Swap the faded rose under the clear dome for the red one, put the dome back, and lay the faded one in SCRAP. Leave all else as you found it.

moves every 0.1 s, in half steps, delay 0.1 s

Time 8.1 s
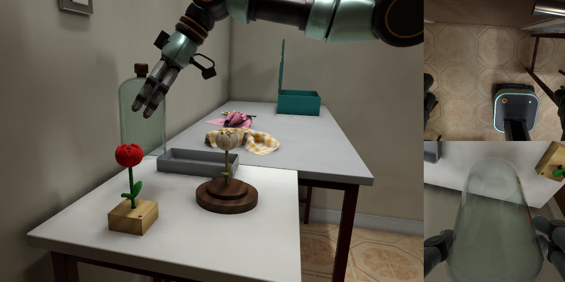C515 R467526395446584493512500401084t500449645i512549647m488550647e575482373 L435508264500600500523500597126t500575645i512426647m488426647e513458245

R504570499
R504544499
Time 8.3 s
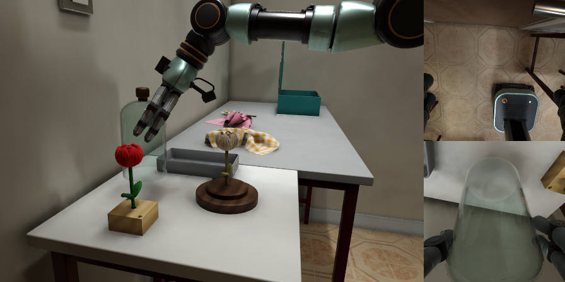C515 R467536395446584494512500401084t500449645i512549647m488550647e574482372 L435508264500600500523500597126t500575645i512426647m488426647e513458245

R504524499500500500500
R504510499
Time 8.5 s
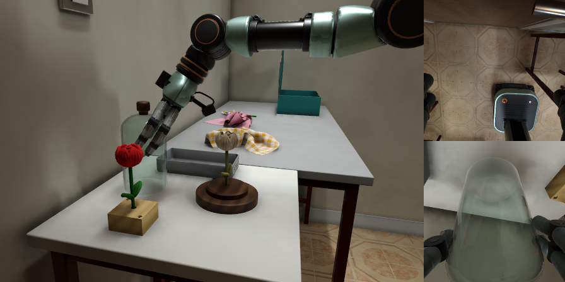C515 R467542395446584494511500401084t500449645i512549647m488550647e574482371 L435508264500600500523500597126t500575645i512426647m488426647e513458245

hold
hold
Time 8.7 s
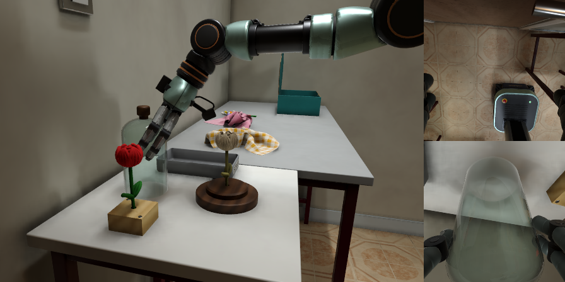C515 R467543395446584494512500401084t500449645i512549647m488550647e574482371 L435508264500600500523500597126t500575645i512426647m488426647e513458245

hold
Rt500511500i500492500m500491500
R504496499t500501500i500500501m500500501
Rt500499500i500502500m500502500
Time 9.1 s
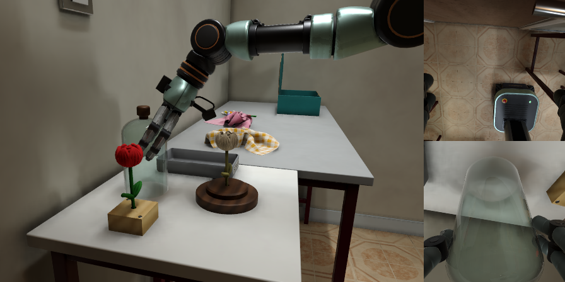C515 R467543395446584494512500401084t500448645i512549647m488550647e573482371 L435508263500600500523500597126t500575645i512426647m488426647e513458245

Rt500498500i500503500m500503500
R503496500t500496500i500503500m500503500
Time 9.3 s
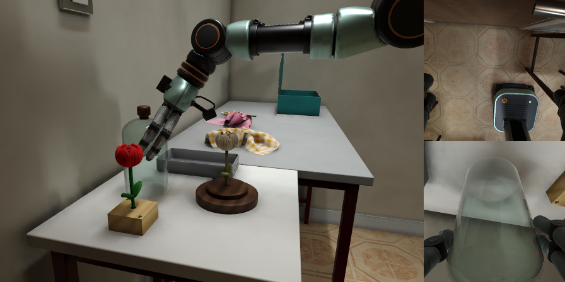C515 R468543395446584494512500401087t500447645i512550647m488552647e574482371 L435508264500600500523500597126t500575645i512426647m488426647e513458245

R506494500t500492500i500508500m500507500
R510486499t500491500i500509500m500508500
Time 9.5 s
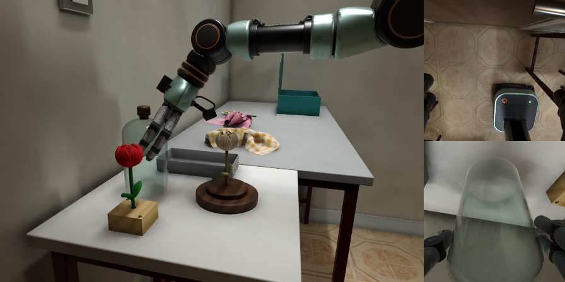C515 R468543395446584494511500401090t500446645i512552647m488553647e574482371 L435508264500600500523500597126t500575645i512426647m488426647e513458245

R516476500t500494500
R533456501501502502500
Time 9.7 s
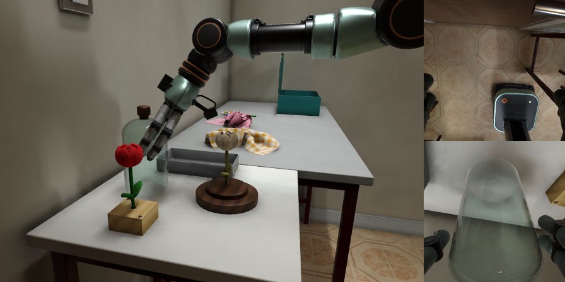C515 R468542395446584494511500401101t500440646i512557647m488558647e575483371 L435508264500600500523500597126t500575645i512426647m488426647e513458245

R554438501501506504500
R576442489502516509500
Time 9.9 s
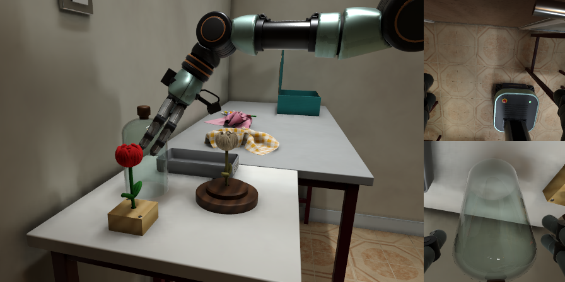C515 R471538395445584494511500401106t500438646i512560647m488561647e579484372 L435508264500600500523500597126t500575645i512426647m488426647e513458245

R591456476502526514500
R600478463504536520500
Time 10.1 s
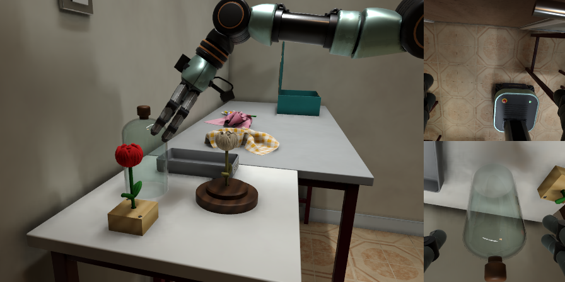C515 R478532395443582498506502400106t500438646i512560647m488561647e588486373 L435508264500600500523500597126t500575645i512426647m488426647e513458245

R605492456507544526500
R605502450507548529500
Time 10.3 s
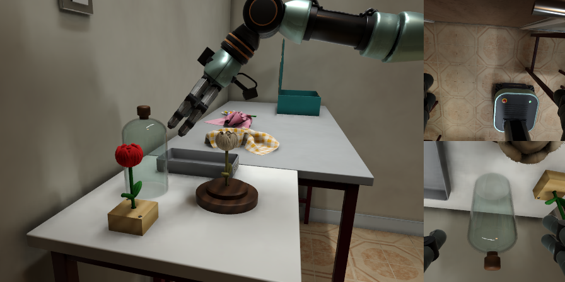C515 R488529391438578506493503400106t500438646i512560647m488561647e602489370 L435508264500600500523500597126t500575645i512426647m488426647e513458245

R607502449505550530500
R600500453507548529500
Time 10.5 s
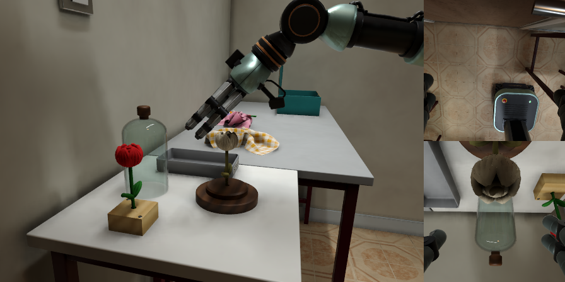C515 R499529387433571519477504403106t500437645i512560647m488561647e617491361 L435508264500600500523500597126t500575645i512426647m488426647e513457245

R593500458507544526500
R570500468506532519500
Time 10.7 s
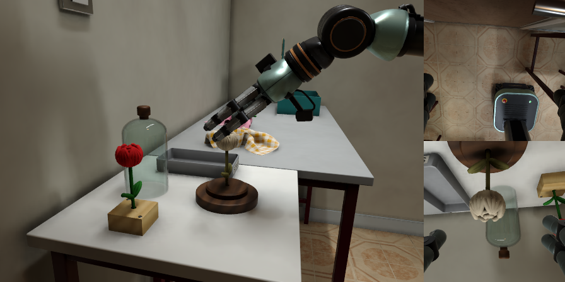C515 R509529382430564532460502408106t500437645i512560647m488561647e628490347 L435508263500600500523500597126t500575645i512426647m488426647e513457245

R545502479502520511500
R521502490502510506500
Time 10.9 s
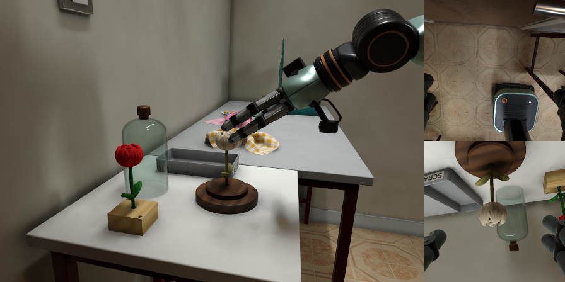C515 R517529378430558542449501414106t500437646i512560647m488561647e635487334 L435508263500600500523500597126t500575645i512426647m488426647e513457245

hold
R501500502
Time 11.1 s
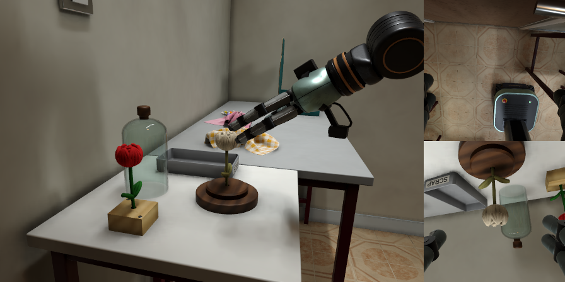C515 R519529377431556546445500416106t500437645i512560647m488561647e636486329 L435508263500600500523500597126t500575645i512426647m488426647e513457245

hold
hold
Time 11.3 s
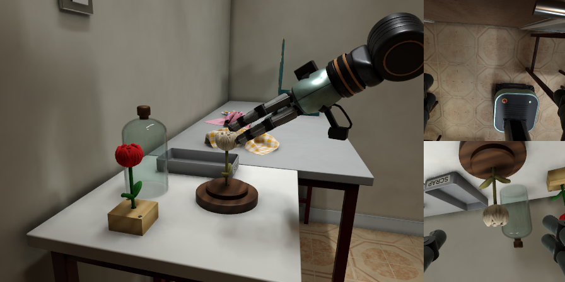C515 R519529377431556546445501417106t500437645i512560647m488561647e636486329 L435508263500600500523500597126t500575645i512426647m488426647e513457245

hold
R497504503t500510500i500493500m500494500
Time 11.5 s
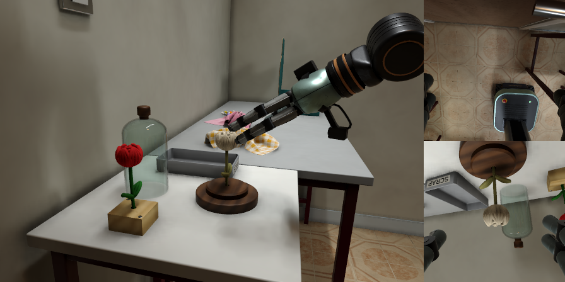C515 R519529377431556546445501417106t500437646i512560647m488561647e636486329 L435508263500600500523500597126t500575645i512426647m488426647e513457245

R488510508t500515500i500489500m500489500
R475518514t500513500i500489500m500489500
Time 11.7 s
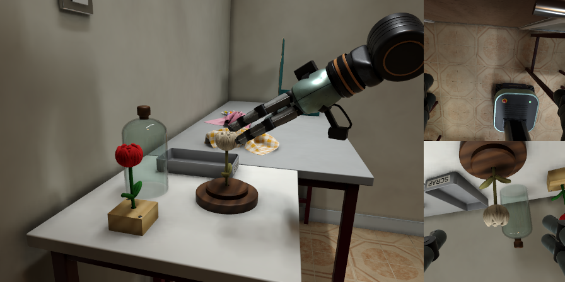C515 R519529377431556546445501417103t500439646i512559647m488560647e636486329 L435508263500600500523500597126t500575645i512426647m488426647e513457245

R466524519i500489500m500489500
R463526522i500489500m500489500
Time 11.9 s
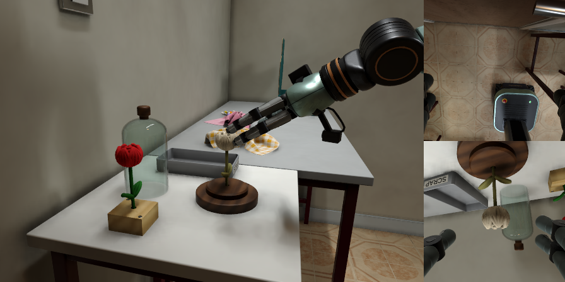C515 R517531379431556546445501416085t500450646i512551647m488552647e633487332 L435508263500600500523500597126t500575645i512426647m488426647e513457245

R467524521t500503500i500489500m500489500
R476520515t500505500i500488500m500489500
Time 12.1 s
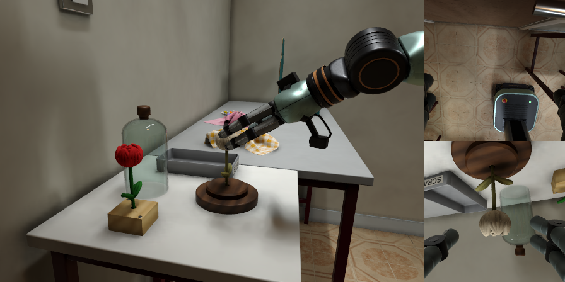C515 R513534381431556546445501417077t500452646i512545647m488546647e629489335 L435508263500600500523500597126t500575645i512426647m488426647e513457245

R485512510t500508500i500488500m500488500
R494506505t500508500i500488500m500488500
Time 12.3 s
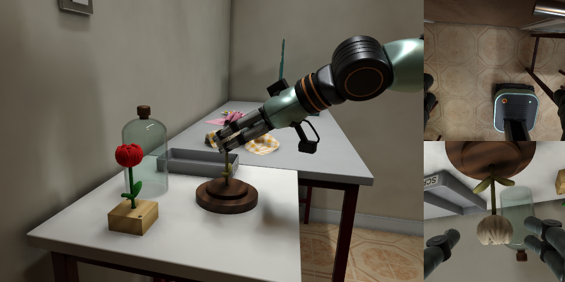C515 R510537383431556546445501417068t500454646i512539647m488540647e627490337 L435508264500600500523500597126t500575645i512426647m488426647e513457245

R498500501t500510500i500488500m500487500
Rt500512500i500489500m500488500
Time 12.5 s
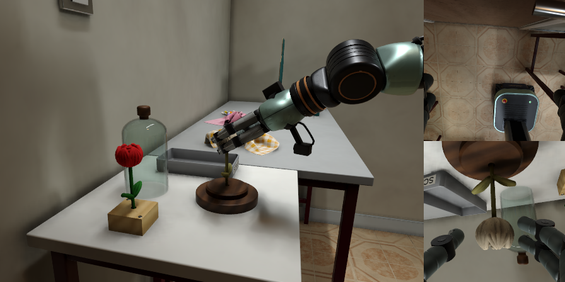C515 R508538384431556546445501417056t500459646i512532647m488532647e625491338 L435508263500600500523500597126t500575645i512426647m488426647e513457245

Rt500512500i500494500m500494500
Rt500512500i500495500m500495500
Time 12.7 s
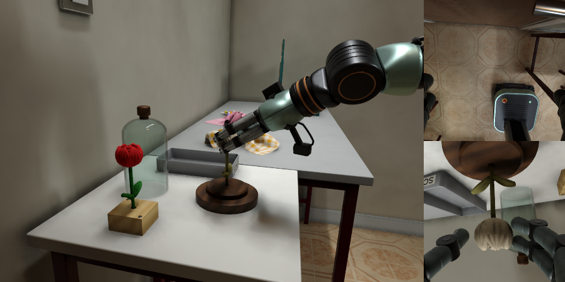C515 R508538384431556546445501417043t500465646i512525647m488525647e625491338 L435508263500600500523500597126t500575645i512426647m488426647e513457245

Rt500501499i500498499m500496498
Rt500502498i500495498m500492497
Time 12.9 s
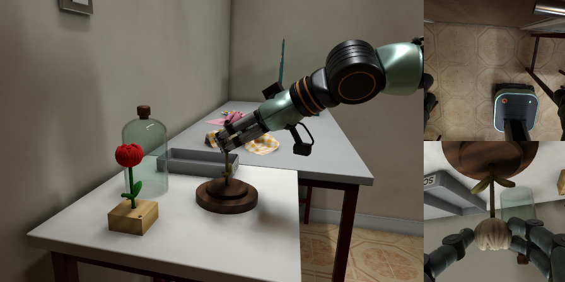C515 R508538384431556546445501417036t500470646i512523647m488525648e625491338 L435508263500600500523500597126t500575645i512426647m488426647e513457245

Rt500505497i500492497m500489496
Rt500508498i500494498m500492498
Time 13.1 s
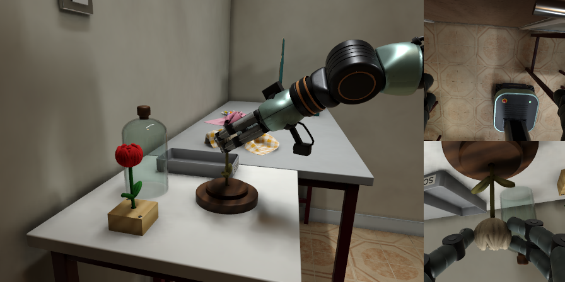C515 R508538384431556546445501417036t500469646i512521646m488523647e625491338 L435508263500600500523500597126t500575645i512426647m488426647e513457245

R500500500t500509498i500496499
hold
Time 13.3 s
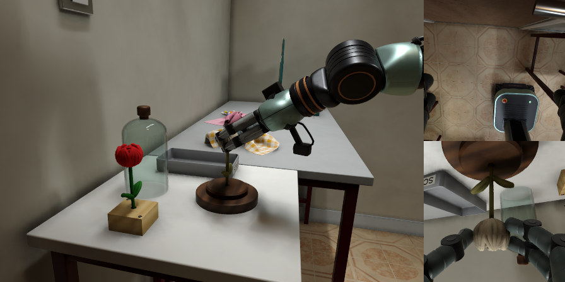C515 R508538384431556546445501417034t500469645i512519646m488521646e625491338 L435508263500600500523500597126t500575645i512426647m488426647e513457245

Rm500493498
R503498500i500496499m500492498
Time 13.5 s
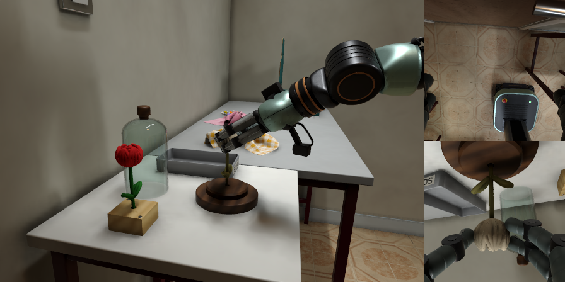C515 R508538384431556546445501417033t500470645i512519646m488522646e625491338 L435508263500600500523500597126t500575645i512426647m488426647e513457245

hold
R503490500t500506499m500493498
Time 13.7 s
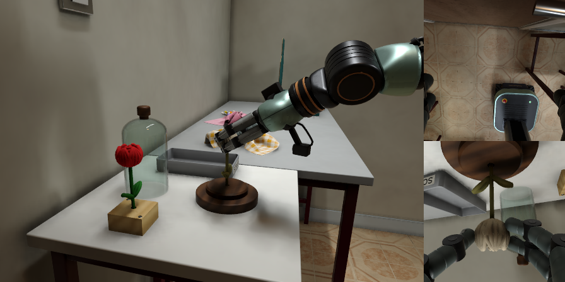C515 R508538384431556546445501417032t500471645i512519646m488521646e625491338 L435508263500600500523500597126t500575645i512426647m488426647e513457245

R502478499
R502460499498500501500t500505500i500498500m500495499
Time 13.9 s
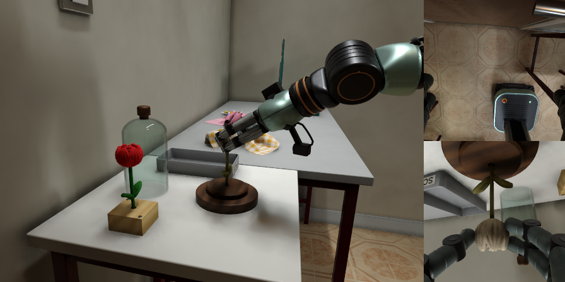C515 R508537384431556546445501417032t500471645i512519646m488521646e625491338 L435508263500600500523500597126t500575645i512426647m488426647e513457245

R503440500498502501500
R499436511488516505500t500504499
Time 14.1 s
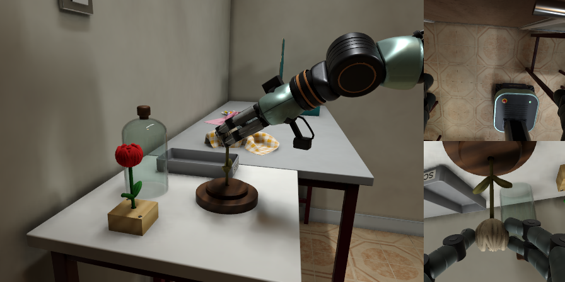C515 R508534384431556546445500417031t500471645i512519646m488521646e626491338 L435508263500600500523500597126t500575645i512426647m488426647e513457245

R497454527472536511500t500505499i500497500m500494499
R495482539462556517500
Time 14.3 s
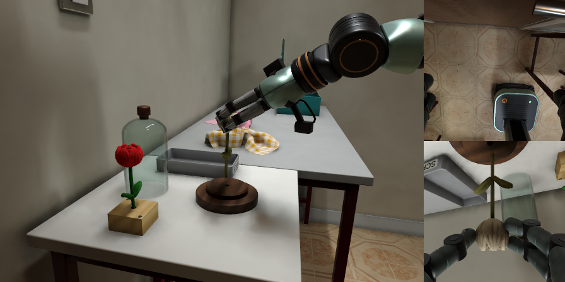C515 R508527385432556547442497419031t500472645i512519646m488521646e626491338 L435508263500600500523500597126t500575645i512426647m488426647e513457245

R493508543455566521500i500497499
R493520543450570522500
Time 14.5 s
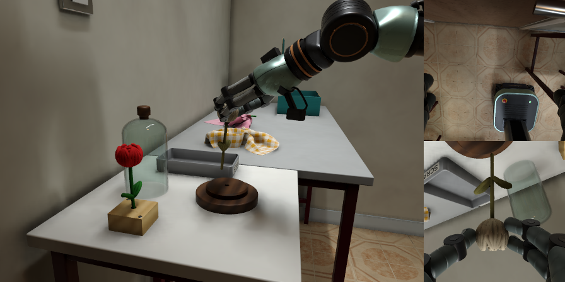C515 R508525389438559551428483433030t500472645i512518647m488520647e622492340 L435508263500600500523500597126t500575645i512426647m488426647e513457245

R494520542448572522500m500494498
R496518538449572521500
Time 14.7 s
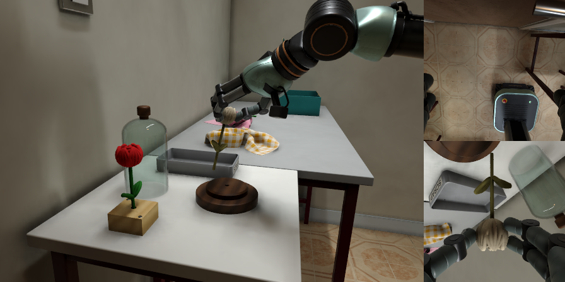C515 R507527394446564555416466457030t500472645i512518646m488520647e616493343 L435508263500600500523500597126t500575645i512426647m488426647e513457245

R495518537450572522500
R495518537450572522500i500498500
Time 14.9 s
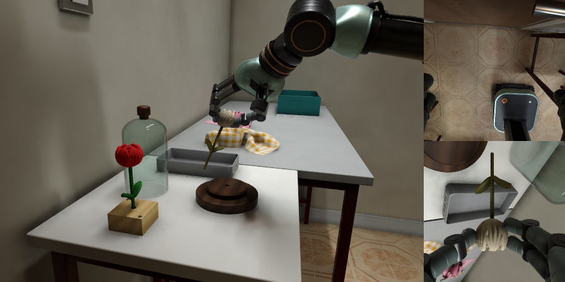C515 R507530398455570555412454487030t500472645i512518646m488519647e610493348 L435508263500600500523500597126t500575645i512426647m488426647e513457245

R496516535448572522500
R495516537448572522500
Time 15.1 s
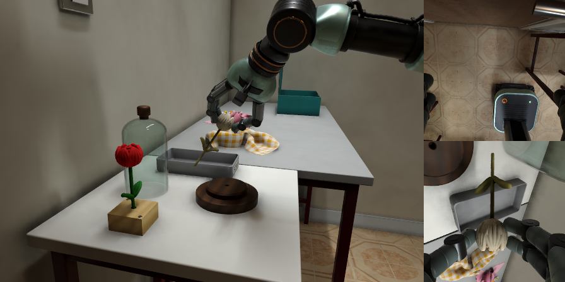C515 R506532402463576553417448518029t500472645i512518646m488519646e605493353 L435508263500600500523500597126t500575645i512426647m488426647e513457245

R496516538448572522500
R496518538449572524500
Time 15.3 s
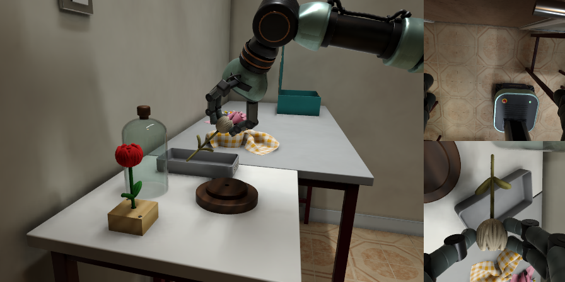C515 R506534405470583547430448548029t500472645i512518646m488519646e601492361 L435508263500600500523500597126t500575645i512426647m488426647e513457245

R497518540449574524500
R497520542448574522500
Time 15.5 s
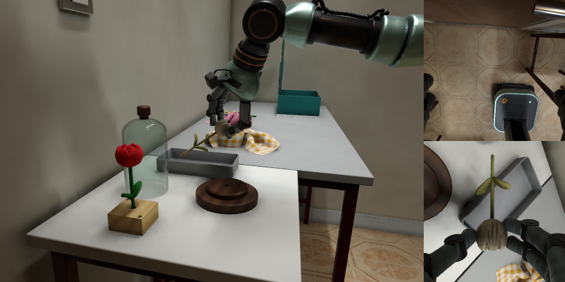C515 R505536409474588538449453572029t500472645i512517646m488519646e598490368 L435508264500600500523500597126t500575645i512426647m488426647e513458245

R497520545449570524500
R497526548450570522500
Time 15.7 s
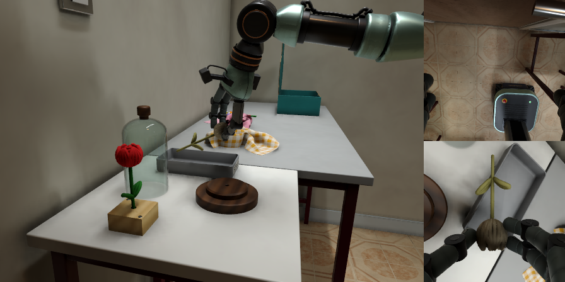C515 R505539413475593528474465590029t500473645i512517646m488519646e596487376 L435508264500600500523500597126t500575645i512426647m488426647e513458245

R498536547452566521500
R498538537464550516500
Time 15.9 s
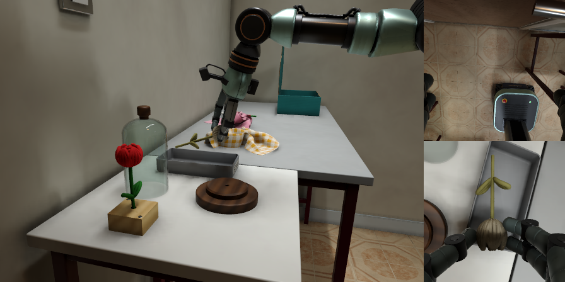C515 R504542418473595518501481598029t500473645i512517646m488519646e596484382 L435508264500600500523500597126t500575645i512426647m488426647e513458245

R500534521479528510500
R500522506494512505500
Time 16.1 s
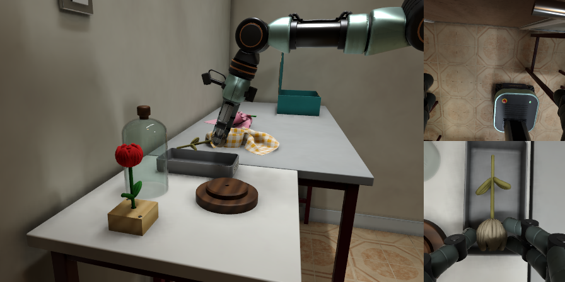C515 R504546422470595510521496598028t500473645i512517646m488519646e595481386 L435508264500600500523500597126t500575645i512426647m488426647e513458245

R502508499500504503500
hold
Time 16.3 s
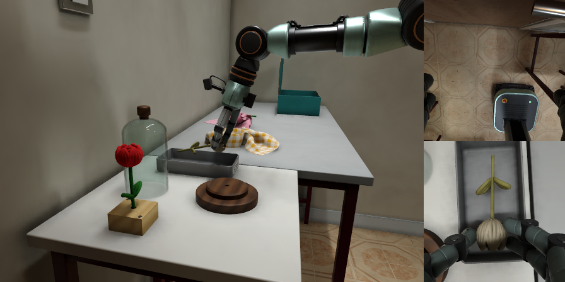C515 R503549424469595508526500597028t500473645i512517646m488519646e594481387 L435508264500600500523500597126t500575645i512426647m488426647e513458245

hold
hold
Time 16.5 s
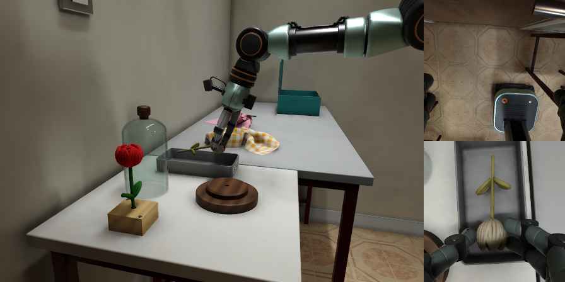C515 R503549423468595509526500596028t500473645i512517646m488519646e594481386 L435508264500600500523500597126t500575645i512426647m488426647e513458245

R502508499
R502518496
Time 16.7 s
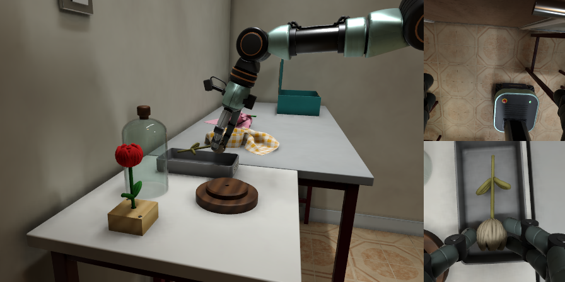C515 R504549423468594509526500596028t500473645i512517646m488519646e594481386 L435508264500600500523500597126t500575645i512426647m488426647e513458245

R500526494
R499530496
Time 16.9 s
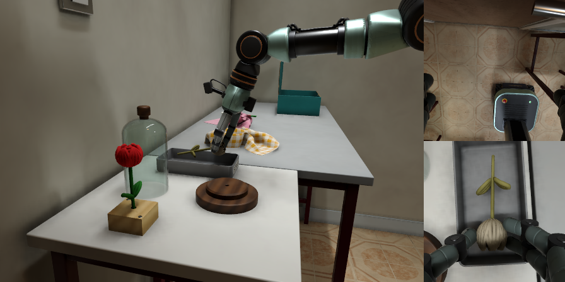C515 R504551423468595509526500596028t500473645i512517646m488519646e594481386 L435508264500600500523500597126t500575645i512426647m488426647e513458245

R499530496
R500522494
